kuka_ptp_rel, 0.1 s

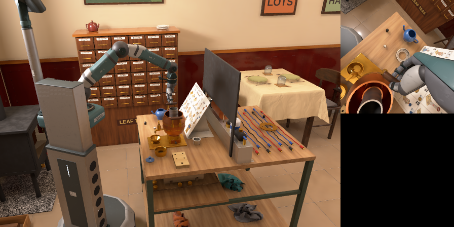R joints 47 43 77 60 -77, 419 -432 251, -52 -30 -80, 69 40 -60, 13, tips 14 33 124, 21 60 125, 4 61 125. Torso joints 703. Base. Camera -1167 -1005 974, 85 31 -43, 34 -94 -1

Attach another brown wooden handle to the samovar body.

PTP_REL {A1 -0.04, A2 0.32, A3 -0.04, A4 -0.20, A5 0.04}
GRIP(0.4)
